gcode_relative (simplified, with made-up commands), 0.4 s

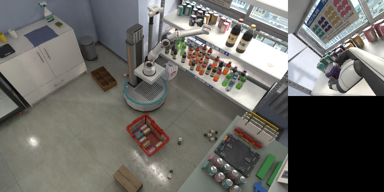R 281 468 1207, -96 13 -27, 15 99 -7, 59, tips 21 25 176, 33 104 178, 9 106 177, -14 61 79, -31 60 72. Base. Camera 1055 -1310 2333, -37 46 -81, 77 64 1

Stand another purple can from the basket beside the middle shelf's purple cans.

G91 G1 X2.7 Y34.2 Z-11.8 A0.0 B0.0 C0.0 S44.0
